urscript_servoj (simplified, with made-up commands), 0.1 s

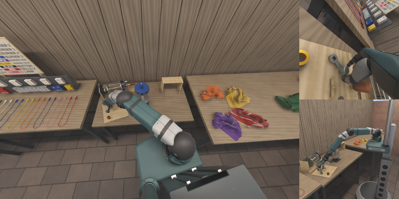R joints -35 79 61 1 -22, 646 410 38, 19 -14 -97, 61 79 0, 18, tips 15 23 124, 15 70 125, 6 43 74. Torso joints 704. Camera 10 154 926, 56 -15 -82, -26 -96 0
servoj([-0.6093, 1.3874, 1.0594, 0.0113, -0.3845])
rq_move(207)
set_thumb([0.015, 0.023, 0.124])
set_index([0.015, 0.070, 0.125])
set_middle([0.006, 0.043, 0.074])
set_torso([0.704])

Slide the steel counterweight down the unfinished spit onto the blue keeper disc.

servoj([-0.6101, 1.3956, 1.0545, 0.0049, -0.3834])
rq_move(205)
set_thumb([0.015, 0.022, 0.124])
